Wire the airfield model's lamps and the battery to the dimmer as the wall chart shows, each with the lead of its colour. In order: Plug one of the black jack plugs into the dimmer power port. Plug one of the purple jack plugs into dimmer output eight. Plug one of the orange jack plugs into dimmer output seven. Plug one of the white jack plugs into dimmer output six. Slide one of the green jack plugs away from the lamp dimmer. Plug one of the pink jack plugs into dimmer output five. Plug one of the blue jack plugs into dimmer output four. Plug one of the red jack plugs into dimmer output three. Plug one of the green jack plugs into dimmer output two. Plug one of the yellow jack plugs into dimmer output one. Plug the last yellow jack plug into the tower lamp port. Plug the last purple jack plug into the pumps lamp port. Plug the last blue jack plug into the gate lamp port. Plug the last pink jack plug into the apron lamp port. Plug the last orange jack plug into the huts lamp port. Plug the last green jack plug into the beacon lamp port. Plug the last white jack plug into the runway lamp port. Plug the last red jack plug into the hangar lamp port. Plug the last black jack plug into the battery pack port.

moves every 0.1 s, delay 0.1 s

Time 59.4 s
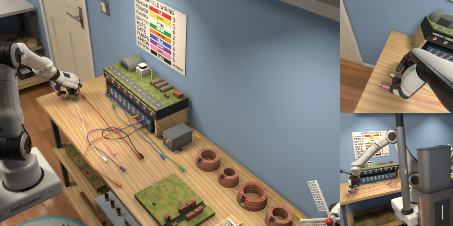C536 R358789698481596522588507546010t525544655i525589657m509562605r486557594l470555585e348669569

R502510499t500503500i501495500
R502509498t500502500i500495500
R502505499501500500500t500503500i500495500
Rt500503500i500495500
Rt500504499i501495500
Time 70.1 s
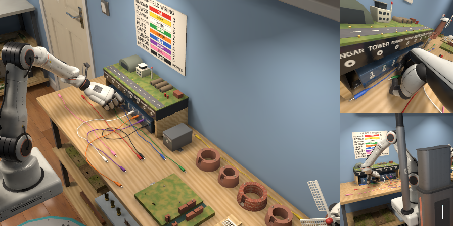C536 R424789670524591533591491459015t524541655i524593657m509561605r486557594l469555584e359671572

R504509497t500504500i500495500
R502510498t500502500i501495500
R502508498t500502500i501495500
R502505499t500502500i501494500
R502503499t500503500i500495500
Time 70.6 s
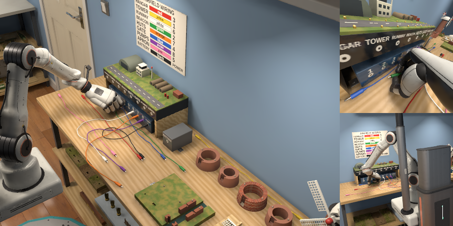C536 R425793669523592532591492459005t525547655i526585657m509561605r486557594l469555584e360672574

Rt500503500i499500500
Rt500501499i500498498
Rt500505497i501493496m500500497r500501497l501501498
R502502498t500509496i502488494m500499495r500500496l501501496
Rt501510496i502489495r500500496
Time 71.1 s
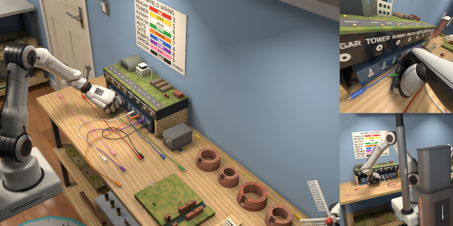C536 R425793670523592532591492459001t525549654i526581656m509562605r486557593l469555584e361673574

Rt500509497i501492497m500500495r500500496l501501496
R500500499t501511496i502490496m500500495r500500496l501501497
R498498499m500500496r500501496l501501497
R493496501m500500496r499501496l500501497
R488497502500497500500t500507497i501493497m500500496r499501496l500501497
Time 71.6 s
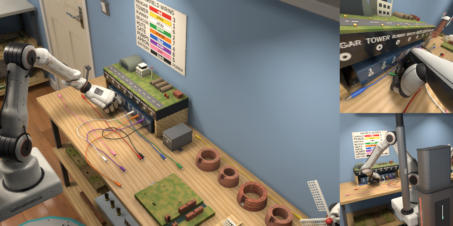C536 R425793669523592532591492459000t525552654i526577656m509561597r486557587l470557578e360672574

R486498503500493500500t499505498i500495498m500500496r499501496l500501497
R488499502500487500500m500501497r500501497l500501497
R490499501501483500500m500502498r500502498
R490500501501481500500t500506497m500502498r500502498
R490500501501482500500t500507497i501493497m500502498
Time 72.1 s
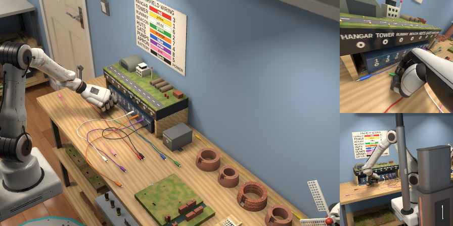C536 R417792672517592536597491476000t525551654i526577656m509562590r486559581l469559573e358670569

R491500501501482500500t501508496i502492496m500501499r499502499
R491500501500482500500t501510495i502491495
R491499502500482500500t501511494i502490494
R491499503501481500500t501512494i502488493
R492500502501481500500
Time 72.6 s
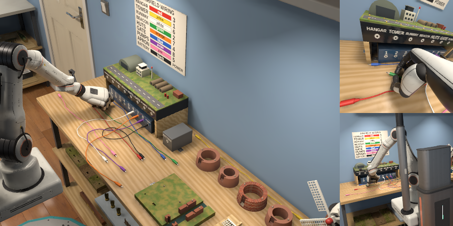C536 R410792673506592539599491507000t525552654i527577657m509564589r485561580l469559572e357666561

R492501502501483501500t501514494i503487494
R492501502501487501500
R492503501501492500500
R493506501
R495506501502499500500t500512494i499488493
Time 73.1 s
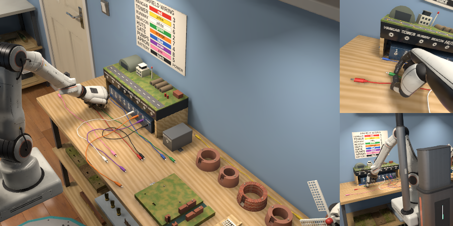C536 R403792675493592538593492537000t525552655i529577658m509564589r485561580l469559572e357665557

Rt500508496i498492495
Rt500507497i499492496
hold
hold
Rt500506497i501494496m500500501
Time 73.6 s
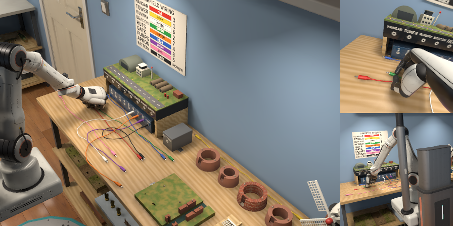C536 R401793676493592539592492537000t524552655i526577658m509564589r485561580l469559572e357665558

Rt500501498i500501498m500499506r500497504l500500503
Rt500494500i499509499m499498513r501496511l502496506
Rt500492502i499512500m500499509r500498508l501497510
Rt500492501m500500504r500499504l501498508
Rt500494501m500500503r500500503
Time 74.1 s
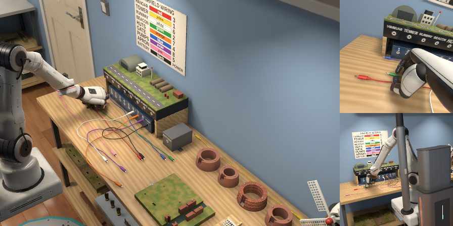C536 R401793676493592539592492537002t524549654i526583656m509562598r486557587l470556577e357665558

Rt500495500l500500502
Rt500497500m500500503r500500503
Rm500500503r500500503
Rl501500501
hold
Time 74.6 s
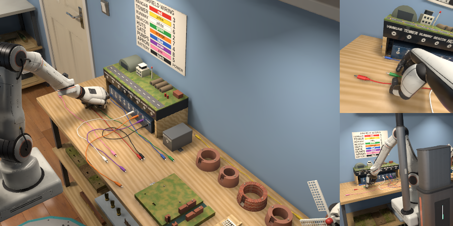C536 R401793676492592539592492537012t525542654i525590657m509562604r486557593l469556584e357665558

Rt499500500
hold
R502501499t500501500
hold
hold
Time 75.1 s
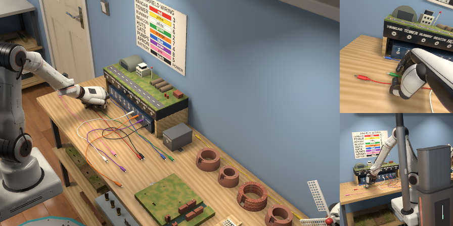C536 R401793676492592538592492537012t524543654i525590657m509562605r486557594l470556585e357665558

hold
Rt500501500
hold
R502501499
hold
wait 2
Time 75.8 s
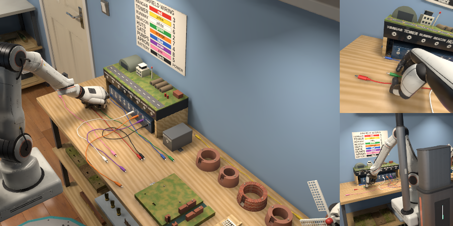C536 R400793676493592539592492537011t524544654i525590657m509562605r486557594l470556585e357665558

R502495499500499500500
R501488499499499499500
R498486500496498498500
R494489501492496497500
R491491502489495496500
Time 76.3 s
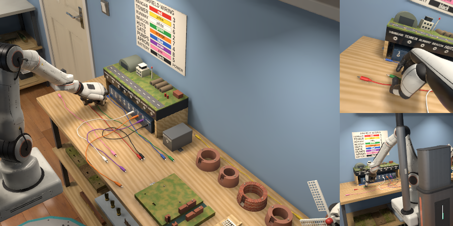C536 R399787676494594534591492540011t524544654i525590657m509562605r486557594l470556585e356664555

R488491503487495495500
R485491503486494495500
R483492503486494494500
R485494502487494495500
R489495502489495496500
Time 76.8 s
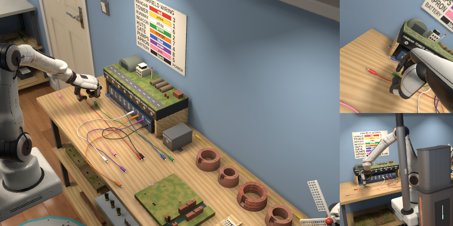C536 R391783677502599511586493550011t524544654i525590657m509562605r486557594l470556585e353664556

R495497500494497498500
hold
hold
R503500499500500500500
hold
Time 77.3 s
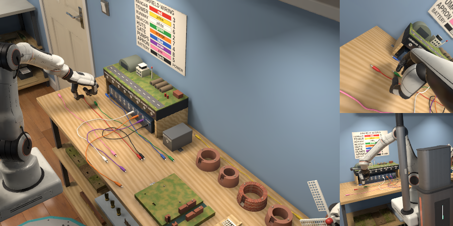C536 R389782677504600503584495553011t524544654i525590657m509562605r486557594l470556585e352665558

Rt501501501i499502501m500500501
Rt524512503i498520508m499499512r500500503
Rt554536496i498556511m497524554r499503534l500498511
Rt562559478i507591492m494593570r493551573l493516548
Rt540573459i510581477m498640530r489626553l479571560
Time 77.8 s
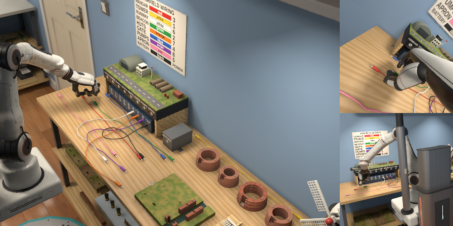C536 R389782677504600503584495553011t553558658i522617667m508563629r486556605l470555588e352665558

Rt499569454i512545477m501623479r492632508l469609525
R501500498t484544469i508514489r497587470l480591488
Rt492515488i504507493m501510493r501519488l492540479
Rt497498505i503500500m500493504r500496503l498510491
Rt493486518i503491508m500427516r503446526l501484511
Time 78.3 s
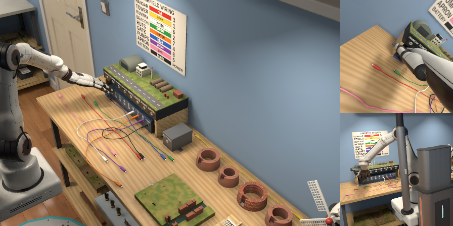C536 R388782677504600503585496553029t584645606i535695647m506696664r476696648l440666628e352665558

Rt481477524i505470522m502370476r507380502l514430520
Rt469472519i504465522m502383422r509371440l526391481
Rt473483509i502475514r507423418l524414436
Rt485491504i500488505r502484441l517466435
Rt495497500i500496502m500500490
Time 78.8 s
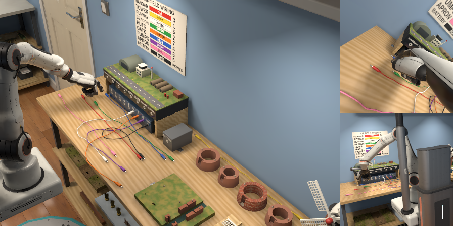C536 R389782677504600503585495553000t549615633i541658671m508555600r486552596l469552594e352665558

Rt499497500m500502493r500501494
R504501500r500500497l500501498
R508504503t500498501
R512507506
R516510509
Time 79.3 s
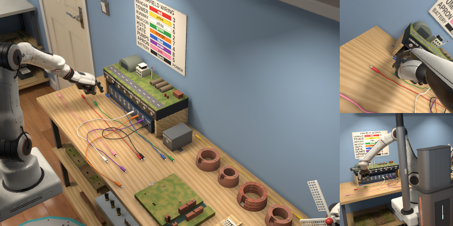C536 R390782678504600503584495553000t547612634i541656672m508557591r486553584l469553578e352665559

R518511510
R516511509
R512511506
R507511502
R504510500
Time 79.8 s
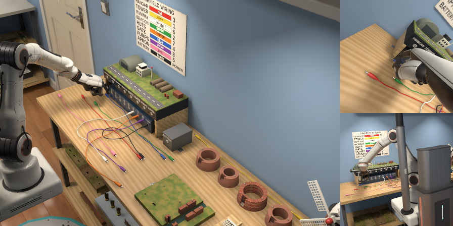C536 R398788684504600502584495553000t547611634i541656672m508557591r486553584l469554578e356669567

R502508498
R501505498
hold
hold
hold
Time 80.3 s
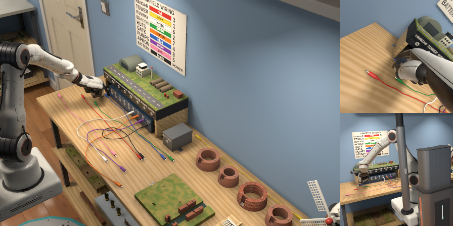C536 R398791684504600503584495553000t547611634i541657672m508557591r486553584l469554578e356669569

R501502498
R499503496
R497502494
R495502492i499497501
R494502488
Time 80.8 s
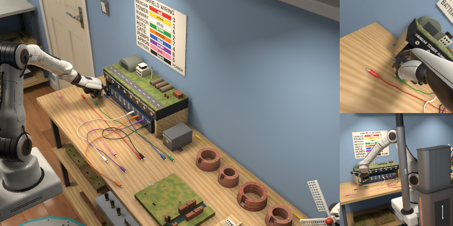C536 R396791683505600503584494553000t547611634i541658671m508557591r486553584l469554578e356669568

R494502485i499496502
R496502483
R498502483i499495502
R498502483
R496502484i499495502
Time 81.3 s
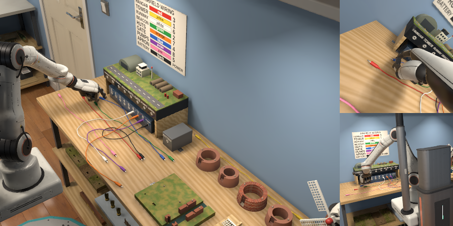C536 R393792675505600504584494554000t547611634i541657672m508557591r486553584l469554578e354667563

R494503485
R493503486i499495501
R494502489
R496502491
R499503494i500495502
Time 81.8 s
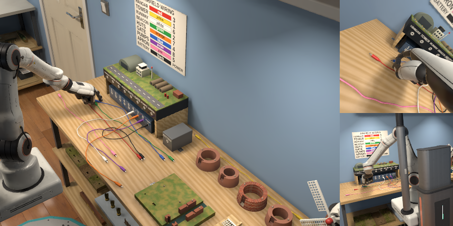C536 R389792670505600504584493554000t547611634i541656672m508557591r486553584l469554578e352665557

hold
R502502497
hold
Ri499496502
hold
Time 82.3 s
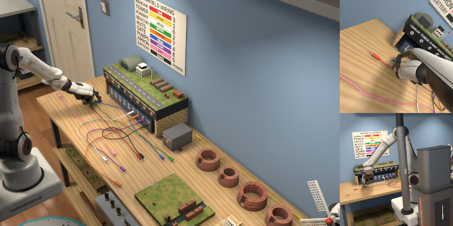C536 R388792669505600504584494554000t547611634i541656672m508557591r486553584l469554578e352665556

R503499498
R504493498498500502500
R505487493
R506483488i500500499
R506487481i500503499
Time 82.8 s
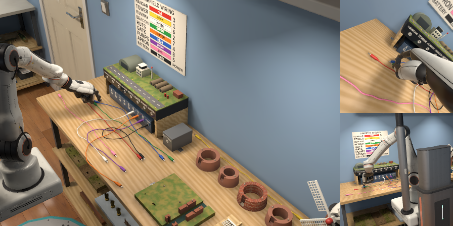C536 R388788667504600502584496554000t547611634i540652674m508557591r486553584l469554578e352664554

R505496476i501504499
R504506479
R502513487
R502515494
R502513497
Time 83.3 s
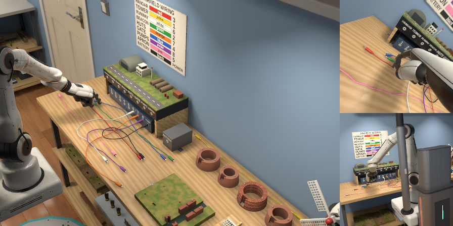C536 R389788658503600503584496554000t547611634i541656673m508557591r486553584l469554578e351662546

R499507500
R495502501i500500499
R492502503
R490502505i500499500
R489501507
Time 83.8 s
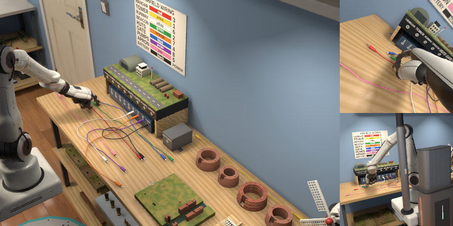C536 R386791659504600502584496553000t547611634i541657671m508557591r486553584l469554578e351663548

R490501508i500498501
R492501509
R493501511
R494501513i500498501
R496501512
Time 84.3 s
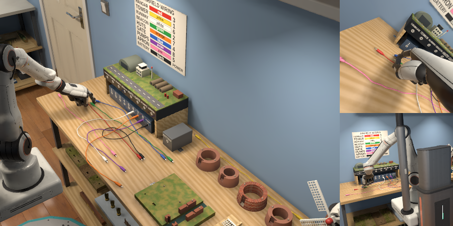C536 R380791665504600502584495553000t547611634i540657672m508557591r486553584l469554578e350663552

R500501512i501498501
R505501513i501498501
R508501511
R508502508
R506502504
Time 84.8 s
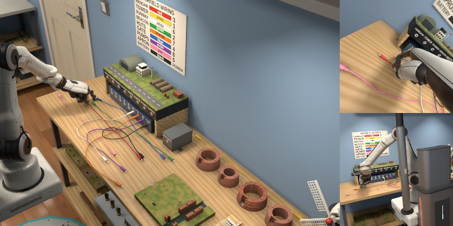C536 R381791672504600502584495553000t547611634i541655673m508557591r486553584l469554578e350665558

hold
hold
R503495498i501500500
R504488496i501501500
R512484492
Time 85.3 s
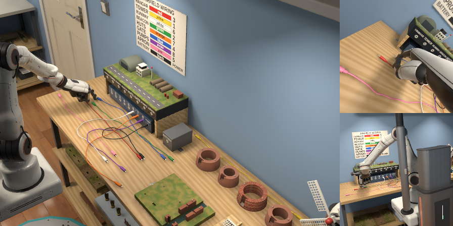C536 R381790672504600502584495554000t547611634i541655673m508557591r486553584l469554578e351665558

R522485489i499501499
R529491488
R532498488
R533502487
R530504487
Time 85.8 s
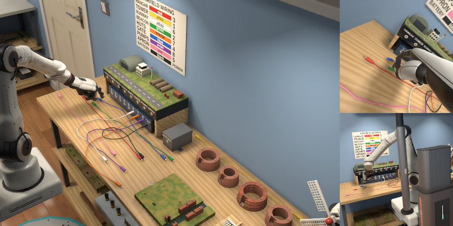C536 R394784667503600502584496554000t547611634i541656672m508557591r486553584l469554578e352664552

R523510490
R516516493
R509516496
R504511497
R501506498
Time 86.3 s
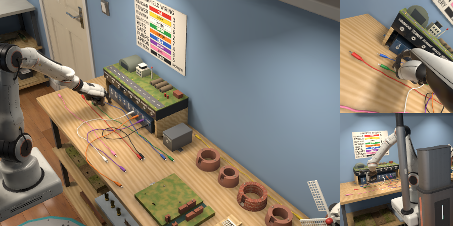C536 R402790664503600502584496554000t547611634i541656672m508557591r486553584l469554578e355664554

R501503498
Ri500499501
hold
hold
R500502497i500498501
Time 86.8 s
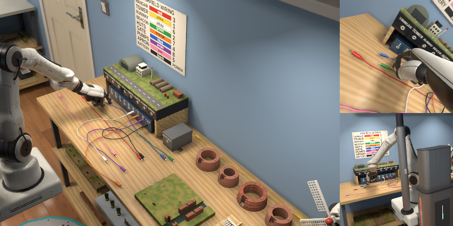C536 R402791663504600502584495554000t547611634i541657672m508557591r486553584l469554578e355664554

R498503496
R494503494
R491502492
R488503490i500496501
R487503489
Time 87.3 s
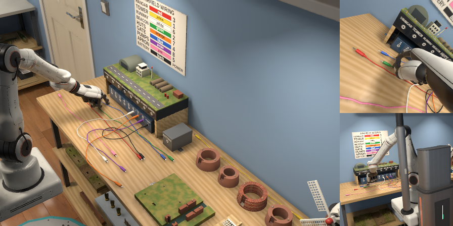C536 R398791661504600503584495553000t547611634i541658672m508557591r486553584l469554578e354664553

R487503489i500495502
R490502491i500495502
R495502494499500501500i500494502
Ri500494502
hold
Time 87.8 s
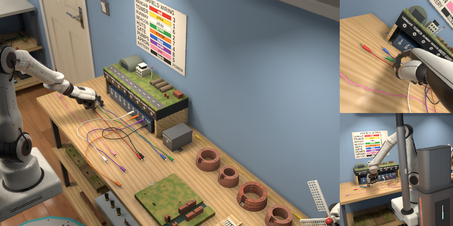C536 R392792658505600503584494553000t547611634i541657672m508557591r486553584l469554578e352663549

Ri499495502
R502501499
R501490500
R500478502i499495502
R500471503i499500500
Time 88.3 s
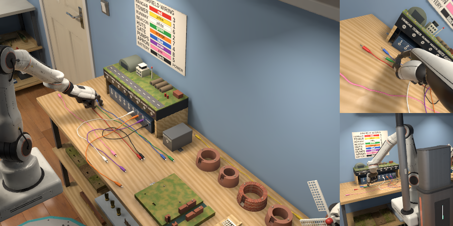C536 R392789658504600503584495553000t547611634i541652674m508557591r486553584l469554578e351663547

R501473503i500503499
R502483502i501504498
Ri501503499
R502500499
hold
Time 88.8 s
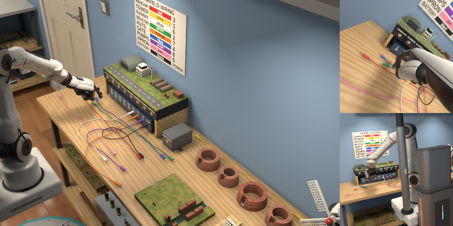C536 R391779660504600502584495553000t547611634i541656672m508557591r486553584l469554578e350662542

hold
hold
R503501498
R504501498
hold
R503500498
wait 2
Rt500497503i499500500
Rt498478522i494498502m500500502r500501500
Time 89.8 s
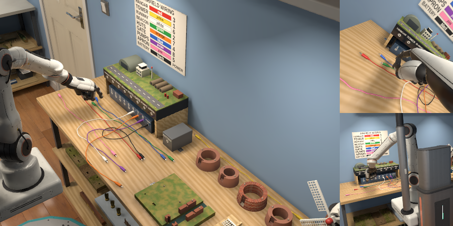C536 R392779659504600502584495553000t547611634i541656672m508557591r486553584l469554578e350662542

Rt490434543i488495503m500502507r500501502l500500501
Rt483399538i486493503m501501508r500501504l501500502
Rt482411518i490494502m501503510r500503508l501502506
Rt484440498i493497501m501503507l501501505
Rt490471494m500503505l500501504
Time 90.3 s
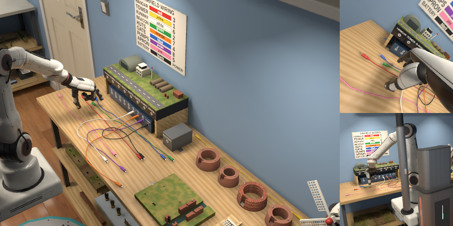C536 R392779659504600502584495553070t531513681i525650676m509559600r486555589l470554581e350662542

Rr500501502
Rt499495499l501501501
hold
Rt500503501i500499500r500500501
R497501503t500512502i500494502
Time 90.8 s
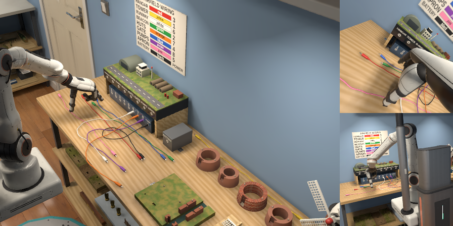C536 R392779659504600502584495553100t521484675i522649676m509562605r486557593l470555585e350662542

R489502509502500502500t500513501i500489501
R479503516503500503500t500512500i499485501
R473504521504500504500t500507500i499488500
R467505525505500505500i500489500
R464505528505500506500i500488500
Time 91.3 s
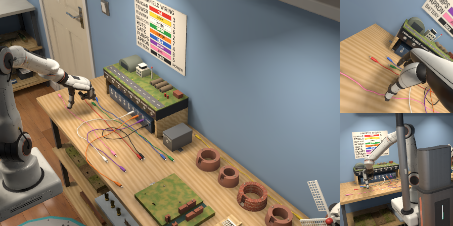C536 R383780667500600506585496553076t521500679i521632678m509562605r486557594l470556585e350662546

R462505529506499506500t500501498i500488500
R462505530506499506500t500508499i500488498
R462504530506500506500t500512500i500488491
R462505530506500506500t500512500i501488483
R465507527506499505500t500512500i502489482
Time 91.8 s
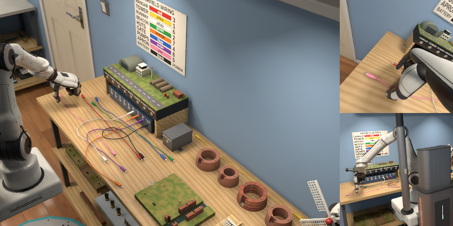C536 R361783684491598516585499553056t521509676i521610674m509562605r486557594l470556585e348665557

R471510522506500505500t500511495i502490489
R481512514505500504500t500510489i502490496
R492514506t501511480i501494499
R500511501t502510483i501494499
R502506499501500501500t502510490
